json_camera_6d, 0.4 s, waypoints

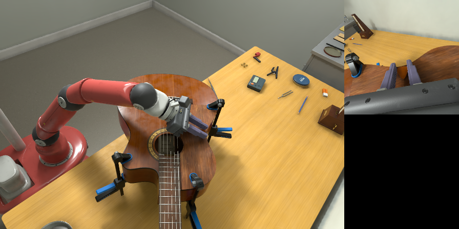R 100 52 756, 82 47 33, -16 74 -65, 25. Camera 853, 9 -65 -76
{"arm": {"position": [0.100, 0.052, 0.756], "rotation": [0.553, -0.481, -0.680, -0.158, 0.741, -0.653], "gripper": 0.025}}

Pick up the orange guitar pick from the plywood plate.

{"arm": {"position": [0.060, 0.061, 0.744], "rotation": [0.553, -0.527, -0.645, -0.033, 0.760, -0.650], "gripper": 0.023}}
